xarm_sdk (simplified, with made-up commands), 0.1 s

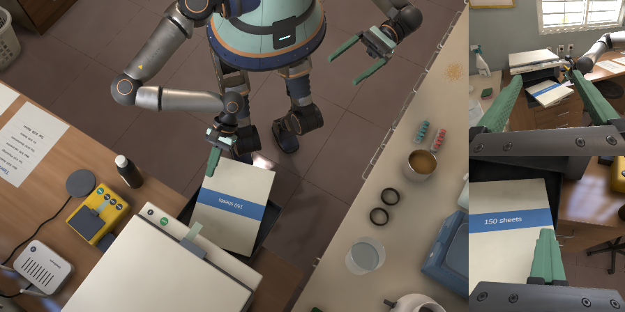R 409 -343 103, 45 -51 -73, -76 -65 -1, 0. L 370 64 360, 31 -95 -7, -95 -31 4, 80. Camera 907 -386 1281, -40 10 -91, 34 94 -5
right.set_servo_cartesian([408.7, -342.9, 103.2, -179.2, -42.8, -50.0])
right.set_gripper_position(0)
left.set_servo_cartesian([370.3, 64.3, 360.5, 150.3, -85.4, -42.4])
left.set_gripper_position(850)

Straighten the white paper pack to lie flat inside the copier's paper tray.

right.set_servo_cartesian([377.0, -349.2, 103.3, -179.8, -42.2, -53.6])
right.set_gripper_position(4)
left.set_servo_cartesian([370.3, 64.4, 360.4, 150.8, -85.4, -42.8])
